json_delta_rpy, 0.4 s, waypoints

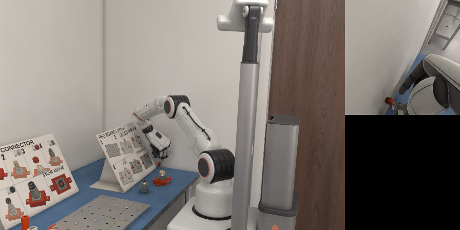R 541 -574 68, 24 -35 -90, -97 -14 -20, 9, tips 21 45 177, 22 88 178, 9 62 106, -14 58 93, -30 55 85. Base. Camera -217 1196 614, 36 -92 -15, -93 -36 3

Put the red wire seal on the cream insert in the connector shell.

{"arm": {"position": {"x": 4.1, "y": -14.9, "z": -19.3}, "rotation": {"roll": 0.3, "pitch": 0.3, "yaw": 0.1}, "grip": 0.05, "thumb": {"thumb_x": 0.0, "thumb_y": 0.7, "thumb_z": -0.5}, "index": {"index_x": -0.2, "index_y": -0.1, "index_z": -0.1}, "middle": {"middle_x": -0.1, "middle_y": 0.1, "middle_z": 0.1}, "ring": {"ring_x": -0.1, "ring_y": 0.1, "ring_z": 0.2}, "little": {"little_x": 0.4, "little_y": 0.1, "little_z": -0.1}}, "base": {"forward": 0.0, "left": -0.1, "turn_left": 0.0}}
